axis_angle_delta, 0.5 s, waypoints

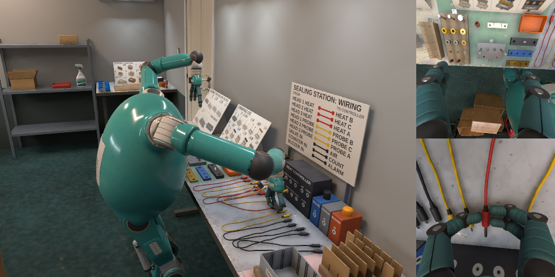R 470 -265 2, 0 -15 -99, 2 99 -15, 11, tips 0 -14 129, 12 14 130, -12 14 131. L 300 360 336, 0 0 -100, 0 -100 0, 126, tips 0 75 145, 12 -74 147, -12 -74 147. Base. Camera -164 -1268 733, 29 89 -34, 95 -31 1

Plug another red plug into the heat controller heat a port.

right position: -0.1 -0.1 -0.2; rotation: 0.86 0.50 -0.09 0.3; gripper: 0.0; thumb: 0.0 1.5 -0.9; index: 0.0 -1.4 -0.7; middle: 0.0 -1.4 -0.7
left position: 0.0 0.0 0.0
base: 0.0 0.0 0.0
